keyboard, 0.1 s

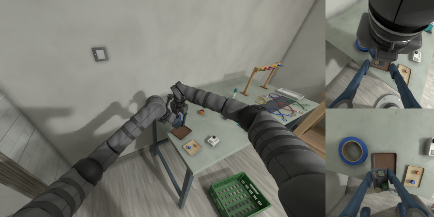R 105 553 581, 7 99 10, 79 0 -62, 43. L 65 499 531, 39 79 48, 78 -1 -62, 64. Camera 641, 0 60 80, 100 0 0

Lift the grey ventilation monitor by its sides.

R> x10 L> d1 f4 w2
